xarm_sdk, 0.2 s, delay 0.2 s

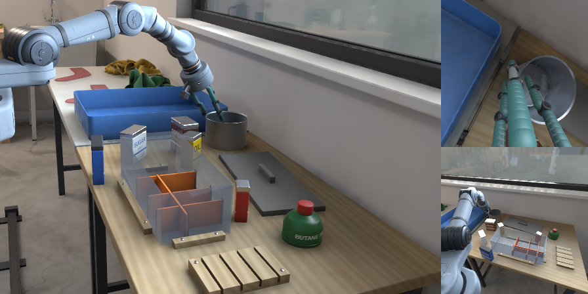R 817 291 90, 51 13 -85, 84 -30 45, 43. Base. Camera 166 -1205 554, 39 86 -34, 92 -39 5
arm.set_servo_cartesian([816.5, 290.8, 89.5, 151.9, -15.1, 78.1])
arm.set_gripper_position(288)
base.move(0.0, 0.0, 0.0)

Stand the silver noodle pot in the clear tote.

arm.set_servo_cartesian([815.9, 291.0, 89.2, 151.8, -15.2, 78.1])
arm.set_gripper_position(23)
base.move(0.0, -0.2, 0.0)
